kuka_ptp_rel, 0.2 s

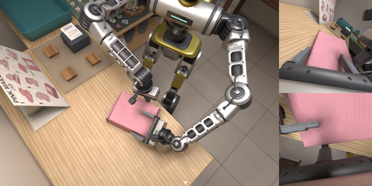R joints 102 14 -114 96 107 -58 73, 402 26 93, -7 20 -98, 2 -98 -20, 0. L joints 85 26 -123 59 7 59 86, 524 38 82, -11 -92 -38, -94 -3 33, 97. Torso joints 414. Base. Camera 769 105 920, -41 -14 -90, -46 89 7

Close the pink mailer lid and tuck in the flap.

R: PTP_REL {A1 3.23, A2 4.51, A3 1.51, A4 5.12, A5 1.25, A6 -2.22, A7 0.54}
R: GRIP(3.7)
L: PTP_REL {A1 0.67, A2 0.94, A3 -0.04, A4 2.38, A5 -0.96, A6 -3.05, A7 -1.84}
L: GRIP(96.4)
